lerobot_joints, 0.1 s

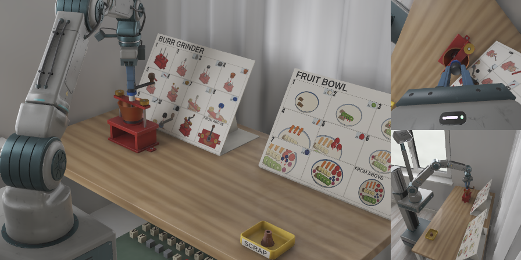R joints -30 43 2 67 -1 71 76, 598 324 197, 0 0 -100, 70 71 0, 25. Torso joints 496. Camera -545 -1069 858, 65 64 -41, 70 -71 1
{"j1.pos": -30.2, "j2.pos": 42.5, "j3.pos": 1.7, "j4.pos": 66.8, "j5.pos": -1.3, "j6.pos": 70.7, "j7.pos": 76.4, "grip.pos": 22, "t1.pos": 495.9}

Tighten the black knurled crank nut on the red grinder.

{"j1.pos": -33.8, "j2.pos": 42.2, "j3.pos": -4.8, "j4.pos": 67.3, "j5.pos": 3.4, "j6.pos": 70.1, "j7.pos": 102.6, "grip.pos": 0, "t1.pos": 496.0}
